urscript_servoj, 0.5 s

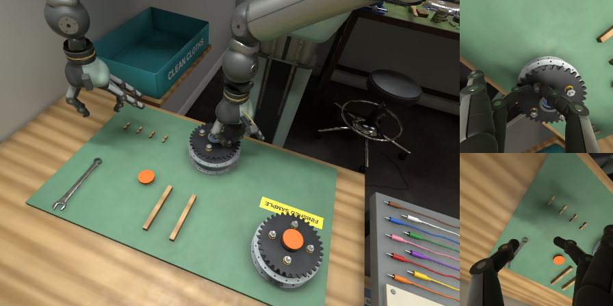R joints 115 64 -127 110 -74 6 3, 466 -391 145, -1 0 -100, -64 77 0, 58, tips 0 -39 145, 23 103 129, 0 37 146, -23 101 131. L joints 109 -4 -121 109 -54 8 -27, 386 -51 104, -1 0 -100, 68 -73 -1, 11, tips 0 16 144, 23 -89 140, 0 -13 146, -23 -88 141. Torso joints 762. Base. Camera 869 66 626, -64 -15 -76, -34 94 10
servoj([2.0123, 1.1214, -2.2122, 1.9172, -1.2858, 0.0970, 0.0516]) # right
rq_move(138) # right
set_thumb([0.000, -0.039, 0.145]) # right
set_index([0.023, 0.103, 0.129]) # right
set_middle([0.000, 0.037, 0.146]) # right
set_ring([-0.023, 0.101, 0.131]) # right
servoj([1.9029, -0.0671, -2.1095, 1.9042, -0.9422, 0.1467, -0.4638]) # left
rq_move(233) # left
set_thumb([0.000, 0.016, 0.144]) # left
set_index([0.023, -0.089, 0.140]) # left
set_middle([0.000, -0.013, 0.146]) # left
set_ring([-0.023, -0.088, 0.141]) # left
set_torso([0.762])
set_base([0.000, 0.000, 0.0000])

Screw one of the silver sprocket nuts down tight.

servoj([2.0145, 1.1218, -2.2116, 1.9175, -1.2881, 0.0985, 0.0515]) # right
rq_move(137) # right
set_thumb([0.000, -0.038, 0.145]) # right
set_ring([-0.023, 0.103, 0.129]) # right
servoj([1.7858, -0.0102, -1.9871, 1.8872, -1.1088, 0.0769, 0.6671]) # left
rq_move(220) # left
set_thumb([0.000, 0.019, 0.145]) # left
set_index([0.023, -0.094, 0.136]) # left
set_middle([0.000, -0.017, 0.147]) # left
set_ring([-0.023, -0.097, 0.133]) # left
set_torso([0.761])
set_base([0.000, 0.000, 0.0003])
